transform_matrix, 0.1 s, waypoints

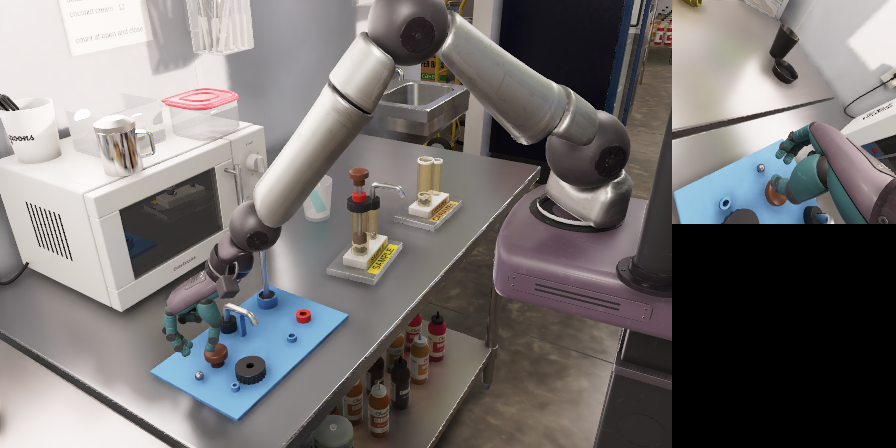R 551 374 69, 0 -1 -100, 87 49 -1, 22, tips 15 29 124, 24 65 125, 6 65 125, -10 41 66, -22 39 60. Base. Camera -24 889 660, 45 -76 -46, -87 -50 -3
matrix: -0.487 0.873 0.000 0.551 0.873 0.487 -0.013 0.374 -0.011 -0.006 -1.000 0.069; gripper: 0.022; thumb: 0.015 0.029 0.124; index: 0.024 0.065 0.125; middle: 0.006 0.065 0.125; ring: -0.010 0.041 0.066; little: -0.022 0.039 0.060
base: 0.000 0.000 0.000

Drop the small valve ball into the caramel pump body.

matrix: -0.479 0.878 0.001 0.552 0.878 0.479 -0.007 0.376 -0.006 -0.002 -1.000 0.067; thumb: 0.015 0.029 0.123; index: 0.024 0.065 0.126; little: -0.021 0.039 0.059
base: 0.000 0.001 0.000
